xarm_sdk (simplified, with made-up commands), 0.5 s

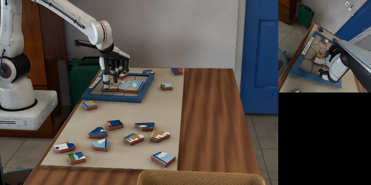R 495 37 69, -1 0 -100, 23 97 0, 40, tips 22 24 172, 21 109 172, 9 61 101, -14 58 88, -31 57 78. Base. Camera 847 -1635 697, -13 92 -37, 99 12 -3
arm.set_servo_cartesian([495.0, 37.4, 68.8, -179.8, -0.6, 166.5])
arm.set_gripper_position(247)
arm.move_thumb(22.1, 24.3, 171.9)
arm.move_index(21.0, 109.3, 172.1)
arm.move_middle(9.0, 61.2, 101.2)
arm.move_ring(-14.4, 58.1, 88.2)
arm.move_little(-31.2, 56.9, 78.0)
base.move(0.0, 0.0, 0.0)

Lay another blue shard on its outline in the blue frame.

arm.set_servo_cartesian([509.0, -100.2, 75.5, -179.7, -0.7, 149.5])
arm.set_gripper_position(256)
arm.move_thumb(21.2, 23.4, 171.9)
arm.move_index(21.1, 109.4, 172.2)
arm.move_middle(9.0, 61.9, 104.7)
arm.move_ring(-14.4, 56.8, 93.3)
arm.move_little(-30.1, 55.6, 83.9)
